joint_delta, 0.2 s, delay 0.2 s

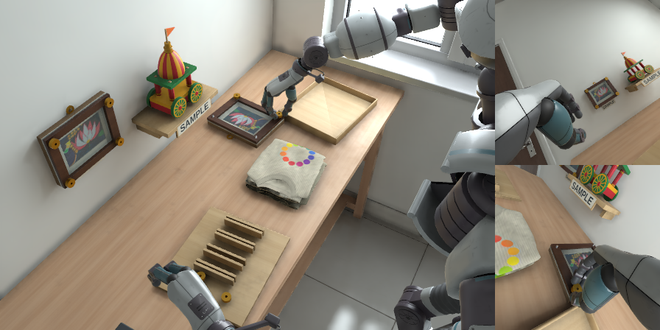R joints 98 64 -101 93 89 -31 -10, 731 -361 53, -1 0 -100, 80 60 -1, 16, tips 21 39 152, 34 75 154, 9 77 154. L joints 122 113 -129 129 -81 -20 150, 534 472 247, 75 -15 -64, -63 13 -77, 24, tips 21 -35 153, 30 -80 155, 6 -80 155. Torso joints 489. Base. Camera 115 820 1112, 38 -60 -71, -85 -53 -1

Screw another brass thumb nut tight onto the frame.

R504507487567168464985485t501513496i499495498m500492497 L500500501500501501500499t500500500m500500500 B500500500
